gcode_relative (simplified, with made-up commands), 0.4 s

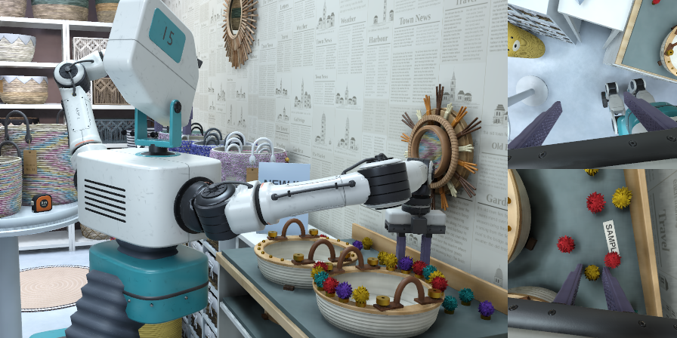R 506 -402 838, 0 0 -100, 69 -72 0, 40. L 327 296 1156, 0 0 -100, 0 -100 0, 128. Base. Camera -646 -1027 1274, 70 70 -14, 71 -70 2

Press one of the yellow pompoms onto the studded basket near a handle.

T1 G91 G1 X0.0 Y0.0 Z0.0 A0.0 B0.0 C0.0 S0.0
